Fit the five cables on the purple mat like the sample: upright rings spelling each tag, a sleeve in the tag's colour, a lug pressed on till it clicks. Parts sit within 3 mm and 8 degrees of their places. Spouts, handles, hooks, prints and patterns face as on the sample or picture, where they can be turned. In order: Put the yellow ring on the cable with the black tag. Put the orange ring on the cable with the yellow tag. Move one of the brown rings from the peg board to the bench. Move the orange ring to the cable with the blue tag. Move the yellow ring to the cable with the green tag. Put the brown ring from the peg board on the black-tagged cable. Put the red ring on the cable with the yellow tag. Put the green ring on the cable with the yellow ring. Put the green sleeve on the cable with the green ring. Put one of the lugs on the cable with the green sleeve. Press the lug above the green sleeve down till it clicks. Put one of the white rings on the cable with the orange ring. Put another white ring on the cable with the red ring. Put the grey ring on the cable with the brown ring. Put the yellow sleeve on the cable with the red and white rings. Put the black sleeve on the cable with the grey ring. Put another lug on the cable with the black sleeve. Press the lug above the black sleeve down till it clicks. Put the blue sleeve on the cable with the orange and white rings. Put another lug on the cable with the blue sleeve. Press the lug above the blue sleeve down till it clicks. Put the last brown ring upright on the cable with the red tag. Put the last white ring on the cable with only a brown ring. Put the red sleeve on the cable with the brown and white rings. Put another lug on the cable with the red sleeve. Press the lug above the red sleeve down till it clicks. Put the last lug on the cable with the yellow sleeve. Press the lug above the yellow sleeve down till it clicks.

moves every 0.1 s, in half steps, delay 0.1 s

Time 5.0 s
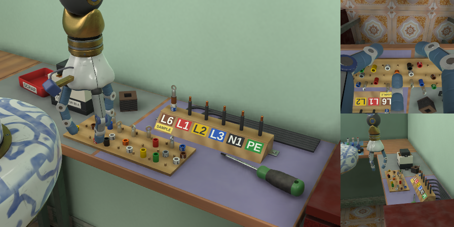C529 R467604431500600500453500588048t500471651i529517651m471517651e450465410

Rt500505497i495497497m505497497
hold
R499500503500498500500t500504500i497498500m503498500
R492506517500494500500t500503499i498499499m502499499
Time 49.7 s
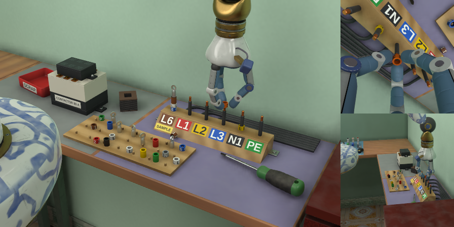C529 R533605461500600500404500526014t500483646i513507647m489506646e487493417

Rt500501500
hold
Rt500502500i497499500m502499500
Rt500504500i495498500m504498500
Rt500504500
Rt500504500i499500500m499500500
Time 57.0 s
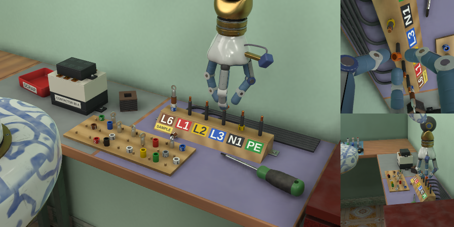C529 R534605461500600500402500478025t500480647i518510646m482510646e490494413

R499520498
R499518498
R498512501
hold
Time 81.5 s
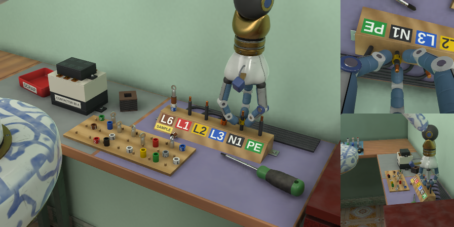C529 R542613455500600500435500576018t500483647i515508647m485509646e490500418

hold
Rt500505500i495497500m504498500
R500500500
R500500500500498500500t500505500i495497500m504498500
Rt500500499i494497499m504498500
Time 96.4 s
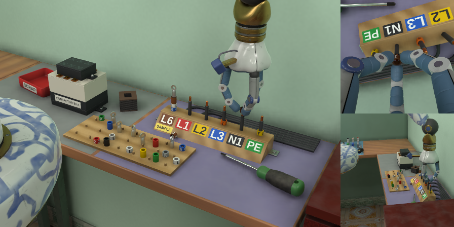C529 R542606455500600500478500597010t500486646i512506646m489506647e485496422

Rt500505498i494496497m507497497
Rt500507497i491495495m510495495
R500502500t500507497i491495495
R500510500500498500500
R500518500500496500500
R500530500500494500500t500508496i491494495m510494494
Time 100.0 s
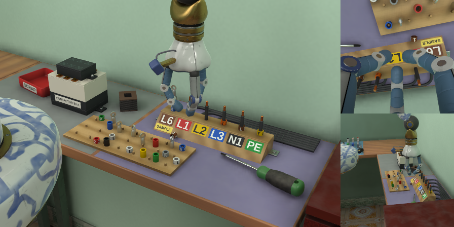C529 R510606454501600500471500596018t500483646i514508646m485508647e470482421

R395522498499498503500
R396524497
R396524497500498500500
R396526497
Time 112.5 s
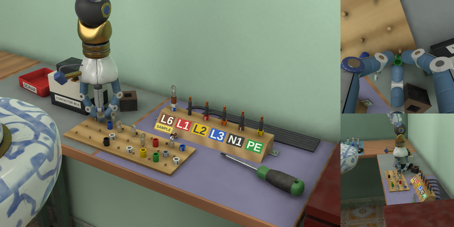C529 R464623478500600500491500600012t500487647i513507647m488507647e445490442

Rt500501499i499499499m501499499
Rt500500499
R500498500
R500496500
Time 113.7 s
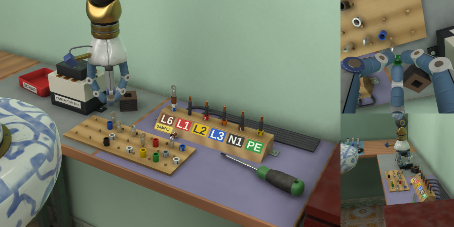C529 R472610475500600500478500598011t500487646i512507647m488507646e446483436

R592468470500462500500e556488465
R596478468498460501500e558496468
R598482468498460501500
R598486468500462500500
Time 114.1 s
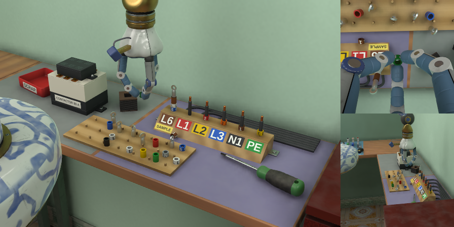C529 R491604469500600500452500587011t500487646i512507647m488507646e458479428

R598490468500462500500
R597494467500460500500
R597498467500460500500
R598498468502460499500
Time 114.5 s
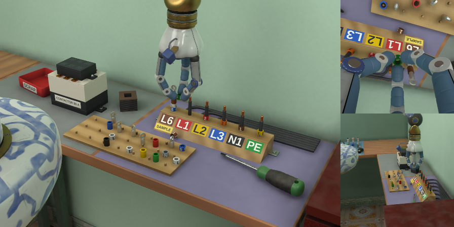C529 R512602462499600500429500571011t500487646i512507647m488507646e471482422

R598500468502460499500
R598502468500460500500m501499499
R598504468499462498500
R597506467501464497500i498499499
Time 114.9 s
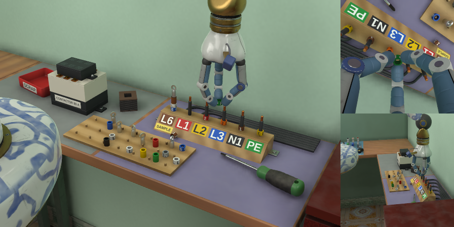C529 R532602456499600500412499547011t500487646i512507647m488507646e483488415

R589504469502470499500m500499500
R577504475502480499500
R551504484502490499500
R523502492m501500500
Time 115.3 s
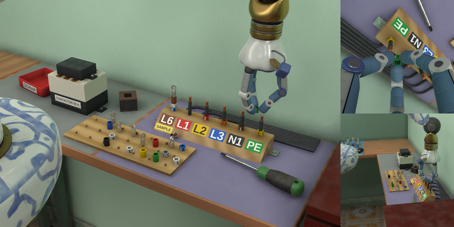C529 R550603450499600500405499530011t500487646i512507646m487507646e493497410

R503500498499500498500
hold
Rm502499499
R502502499
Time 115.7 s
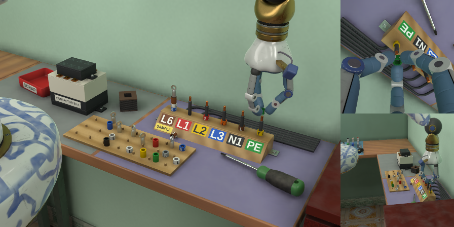C529 R551603450500600500404500530011t500487646i512507646m488507647e495498410

R502506499500498500500
R502510499i499499500
R502510499e500506507
R502508499
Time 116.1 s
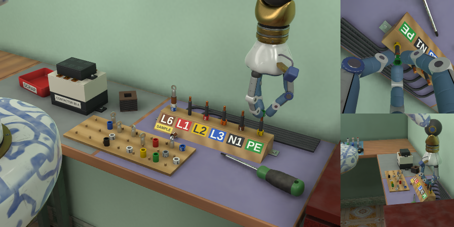C529 R552605449500600500404500529011t500487646i512507647m488507646e495499410

R500506500
Rm501500500
hold
hold
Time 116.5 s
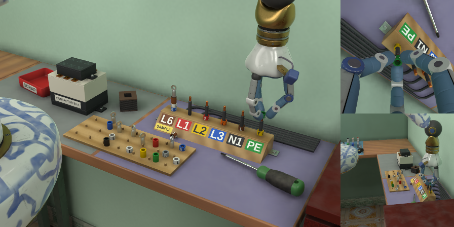C529 R552606449500600500404500529011t500487646i512507647m488507646e495500411

R500502500t500504499i495497497m504497498
Rt500507497i490495494m509494495
Rt500511495i486492491m514491492
R500502500m514492492
R498508501m514492492
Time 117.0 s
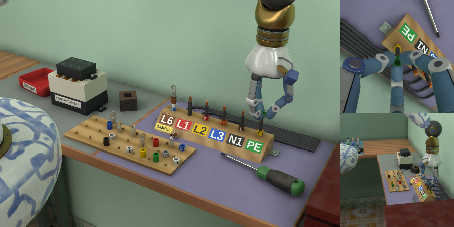C529 R552606449500600500404500529008t500488646i511506645m489506646e495500411

R498518501t500511494i486492492
R498528501m515492491
R498536501500498500500
R498538501t500511494
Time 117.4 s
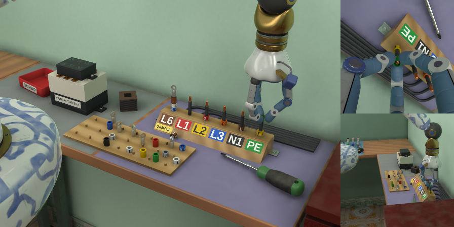C529 R552609449500600500404500529007t500489646i510505645m490506646e496501411

R498536501
R498528501
R498522501
hold
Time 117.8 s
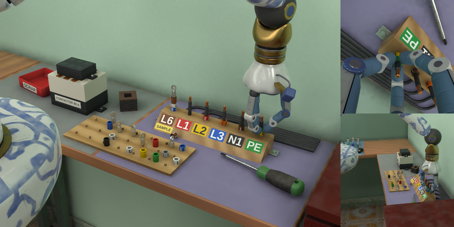C529 R552615449500600500404500528007t500489646i511505645m490506645e497505412

hold
hold
R499502498t500506497i492496496m507495496
R500494500t500501500i499500500m501500500
R500494500t500499500i501500500m499500500
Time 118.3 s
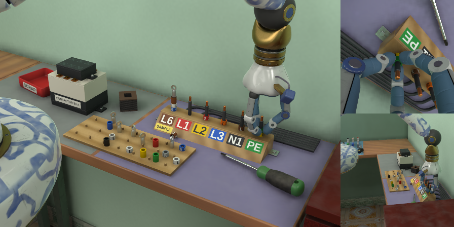C529 R552615449500600500404501528007t500489645i511505645m490506645e497505412

R498496501t500498500i501501500m499501500
Rt500498499i501501499m499501499
hold
R500494500
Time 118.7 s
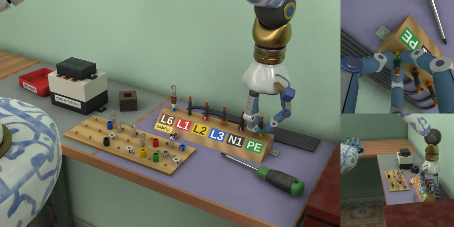C529 R551614450500600500404500528012t500486646i513507646m488507645e497505412

R500476500
R499452498
R499436498t500498501i501501501m498500501
R494436499m498501501
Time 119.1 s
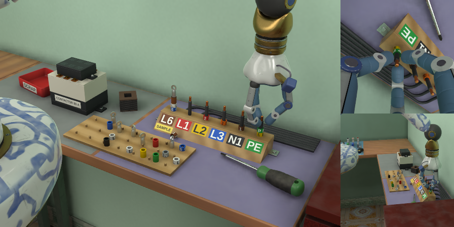C529 R551608449500600500404500528013t500486645i513507645m488508645e496502411

R472460494t500498501m498501501
R445486488i501501501m498501501
R419508481
R404522476t500499500
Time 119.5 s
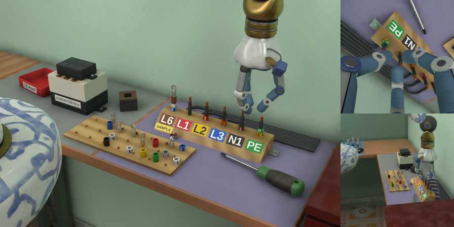C529 R544601448501600500404501528017t500484646i514508646m486508646e491493409

R398530475501502502500
R398534475
R398534475
R398536475498500501500
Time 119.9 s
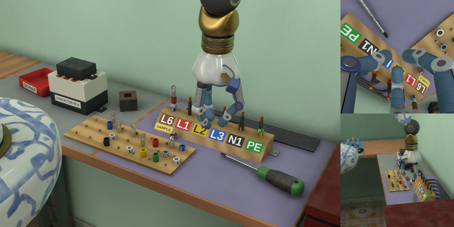C529 R523608442500600501404500529018t500483646i515508647m485509646e484484408

R400536476
R404536476
R421532479
R440524484
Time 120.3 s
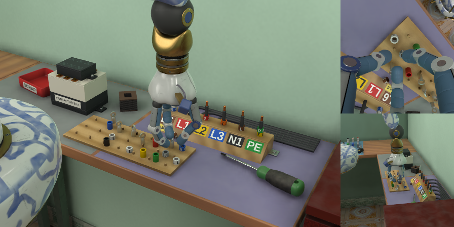C529 R503616437501600500404501529018t500483646i515508647m485509646e478480411

R467512493
R489504498
hold
R500500500
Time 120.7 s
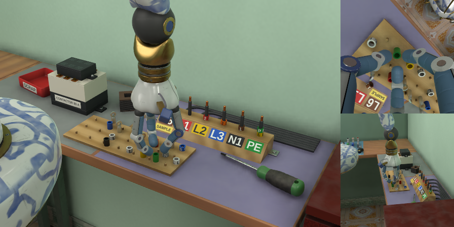C529 R497618436500600500404500529018t500483646i515508647m485509646e476480413

R500500500500502500500
R500508500
R502518499500502500500
R502522499
R500518500
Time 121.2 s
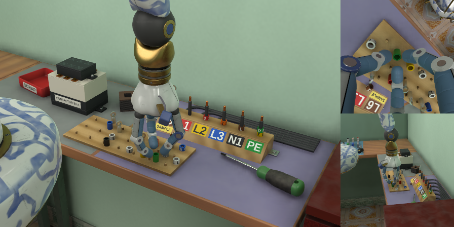C529 R497620436500600500405500530018t500483646i515508647m485509646e477481414

hold
R500502500
hold
hold
Rt500504500i495497500m504498500
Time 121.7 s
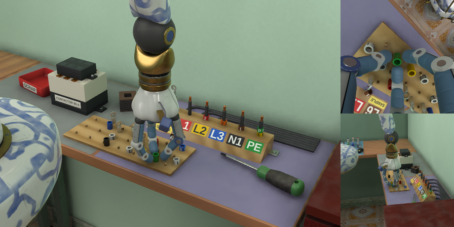C529 R497622436500600500405500530018t500483646i515508647m485509646e478483416

hold
Rm504497500
Rt500504500i495497499m504497500
Rt500501500i498499499m501499499
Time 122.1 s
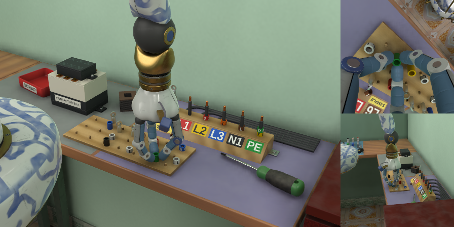C529 R497622436500600500405500530011t500486646i511506647m488507647e478483416

hold
Rt500500499
R500498500
R500494500
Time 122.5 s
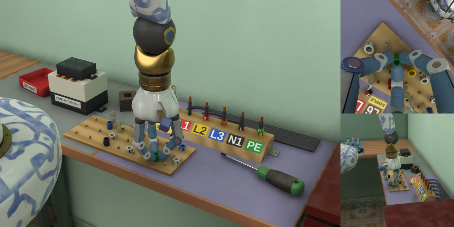C529 R497622436500600500405500530010t500486647i510506647m488507646e478483416

R500488500
R508480502500504500500
R524470504500508500500e492484488
R541464509500516500500e494486487
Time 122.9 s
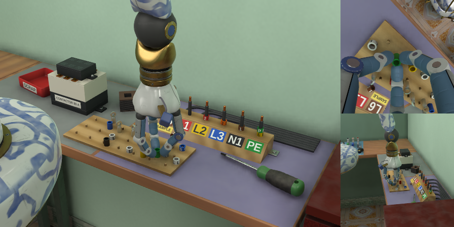C529 R498619436500600500405500532010t500486646i510506647m488507646e477482414

R557466516500528500500
R567470516500536500500
R573472518500538500500
R572474516500540500500i499499499
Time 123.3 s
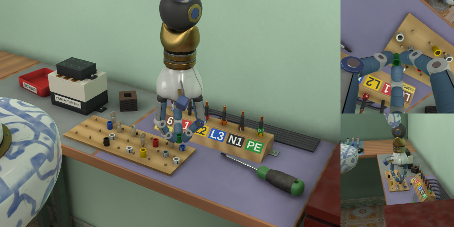C529 R510612439500600500414500550010t500486646i510506647m488506646e477480412

R573476518500540500500m501500500
R573476518500538500500
R573478518500538500500
R574480519499540498500
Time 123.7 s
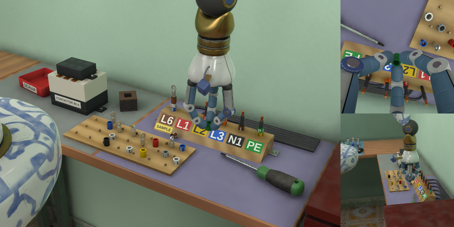C529 R525607443499600500431500572011t500486646i510506647m488507647e480483413

R574482519499540498500
R574482519502538499500
R575484517502538499500
R569490515499532498500
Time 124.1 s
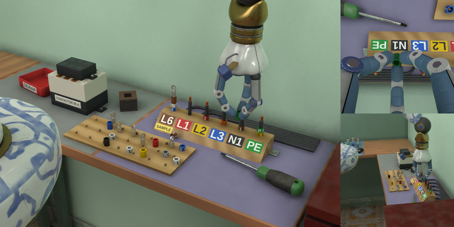C529 R540603447499600500454500589011t500486646i511506647m488507647e485489415

R559496515499522498500
R541500512502512499500
R521500503502506499500
hold
